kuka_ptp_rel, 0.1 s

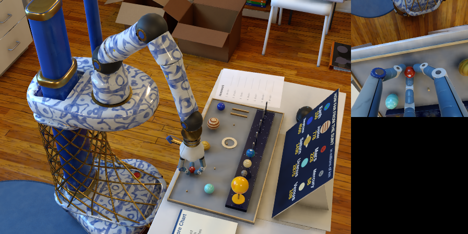R joints 25 39 0 116 3 24 -76, 456 -172 28, 0 1 -100, 67 75 1, 18, tips 0 -17 146, 15 9 146, -14 8 146. Torso joints 518. Camera 782 -1259 1378, -24 68 -69, 95 31 -3

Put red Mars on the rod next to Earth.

PTP_REL {A1 -0.61, A2 -0.72, A3 -0.12, A4 -0.59, A5 -0.02, A6 1.32, A7 0.56}
GRIP(3.1)
